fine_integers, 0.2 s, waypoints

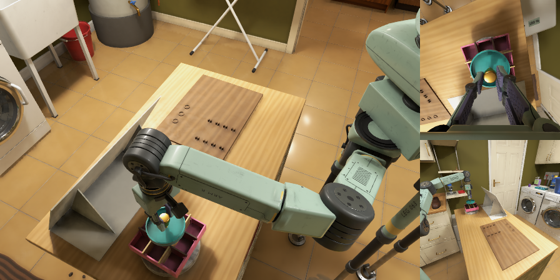R 797 14 189, 0 -1 -100, 88 47 0, 25. Base. Camera 792 363 861, -19 -62 -76, -96 29 0
79711,1378,18898,16107,26945,-107,2538,0,0,0

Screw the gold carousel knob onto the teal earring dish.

79748,1157,18598,16118,26963,26,1402,-19,-15,1
